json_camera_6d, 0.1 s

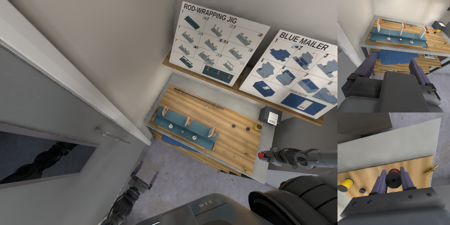R 643 297 821, -4 31 95, -47 83 -29, 36. L -111 320 688, 47 -57 67, 86 48 -18, 94. Base. Camera 958, 0 -36 -93
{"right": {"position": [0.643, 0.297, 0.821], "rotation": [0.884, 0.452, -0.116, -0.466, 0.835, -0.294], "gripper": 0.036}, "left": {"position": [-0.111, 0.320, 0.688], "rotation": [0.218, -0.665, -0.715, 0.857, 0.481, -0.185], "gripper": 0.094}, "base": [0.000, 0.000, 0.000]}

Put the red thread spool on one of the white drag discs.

{"right": {"position": [0.590, 0.272, 0.804], "rotation": [0.960, 0.276, -0.054, -0.279, 0.915, -0.292], "gripper": 0.030}, "left": {"position": [-0.112, 0.320, 0.688], "rotation": [0.219, -0.665, -0.714, 0.857, 0.481, -0.184], "gripper": 0.094}, "base": [0.000, 0.000, 0.000]}
